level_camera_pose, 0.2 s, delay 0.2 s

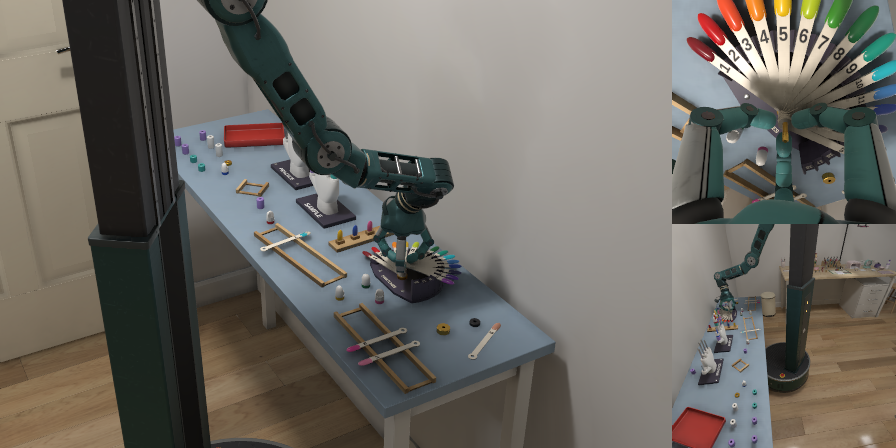R 134 1053 1626, 0 100 0, 78 0 -62, 20, tips 0 -18 136, 16 9 136, -16 9 136. Base. Camera 1870, 0 50 86, 100 1 0
R534763656500600500578500438020t500500500i500500500m500500500 B500500500

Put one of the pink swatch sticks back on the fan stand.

R533757656500600500578500438020
